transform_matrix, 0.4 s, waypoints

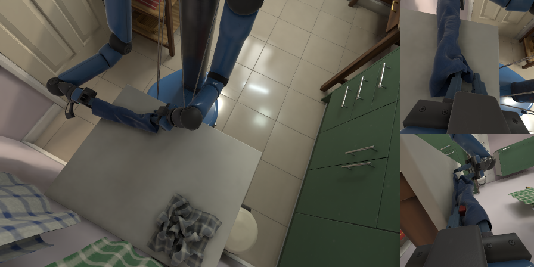R 468 -119 815, -4 100 -2, 14 2 99, 28. L 400 60 803, 2 -72 -69, -100 1 -3, 26. Base. Camera 606 305 1521, -30 -6 -95, -44 89 8
right matrix: -0.990 0.137 -0.042 0.468 -0.039 0.023 0.999 -0.119 0.138 0.990 -0.017 0.815; gripper: 0.028
left matrix: -0.029 -0.999 0.016 0.400 -0.695 0.009 -0.719 0.060 0.719 -0.032 -0.695 0.803; gripper: 0.026
base: 0.000 0.000 0.000

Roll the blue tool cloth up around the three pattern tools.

right matrix: -0.990 0.136 -0.040 0.468 -0.037 0.026 0.999 -0.119 0.137 0.990 -0.021 0.815; gripper: 0.024
left matrix: -0.019 -1.000 0.006 0.400 -0.695 0.009 -0.719 0.058 0.719 -0.018 -0.695 0.802
